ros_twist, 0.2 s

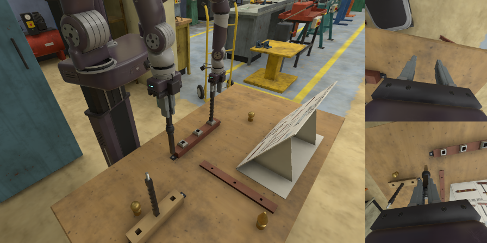R 317 -197 275, 1 -1 -100, 32 95 -1, 14. L 330 341 67, 0 -1 -100, 33 94 -1, 48. Base. Camera 588 -657 629, -35 72 -60, 92 40 -5

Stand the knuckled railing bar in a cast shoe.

right_twist: {linear: {x: 0.028, y: 0.238, z: -0.010}, angular: {x: 0.00, y: 0.01, z: -0.02}}
right_gripper: {position: 0.000}
left_twist: {linear: {x: 0.000, y: 0.000, z: 0.000}, angular: {x: 0.00, y: 0.00, z: 0.00}}
left_gripper: {position: 0.048}
cmd_vel: {linear: {x: 0.000, y: 0.000}, angular: {z: 0.00}}
